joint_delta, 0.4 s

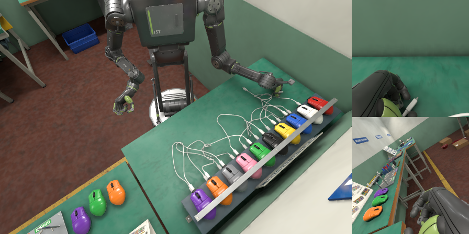R joints -20 25 -24 127 -54 -67 150, 409 -258 102, 92 16 -35, 17 -99 -1, 10, tips 18 29 106, 18 64 107, 6 43 74, -10 40 66, -22 39 60. L joints 9 13 36 88 -40 -88 113, 311 629 -2, 28 42 -87, 81 -58 -2, 11, tips 18 -29 107, 18 -65 108, 6 -44 74, -10 -40 66, -22 -39 59. Torso joints 455. Base. Camera 871 -1 855, -48 0 -87, 10 99 -5

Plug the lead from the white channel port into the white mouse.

R500500500500499500500501t500500500i500500500m500500500r500500500l500500500 L560499503434438447577499t500500500i500499500m500500500r500500500l500500500 B500500500
